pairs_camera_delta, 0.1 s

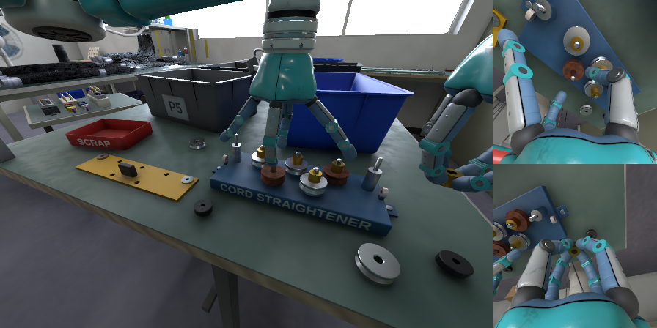R 216 10 191, -1 84 54, 5 53 -84, 10, tips 0 -12 123, 11 0 122, 0 12 122, -13 0 123. L 48 -22 278, 0 85 52, 37 -49 79, 45, tips 0 29 123, 90 0 114, 0 -29 123, -96 0 108. Base. Head 22 32. Camera 213, 0 -84 -54

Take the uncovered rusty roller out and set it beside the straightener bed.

R: position x=+0 y=+0 z=+0 grip=-10 thumb thumb_x=+0 thumb_y=+22 thumb_z=-14 index index_x=-29 index_y=+0 index_z=-23 middle middle_x=+0 middle_y=-29 middle_z=-22 ring ring_x=+30 ring_y=+0 ring_z=-22 | L: position x=-4 y=+13 z=+10 rotation rx=+0.5 ry=+0.4 rz=+0.3 grip=+1 thumb thumb_x=+0 thumb_y=+0 thumb_z=+0 index index_x=+4 index_y=+0 index_z=-3 middle middle_x=+0 middle_y=+0 middle_z=+0 ring ring_x=-1 ring_y=+0 ring_z=+1 | base forward=+0 left=+0 turn_left=+0.0
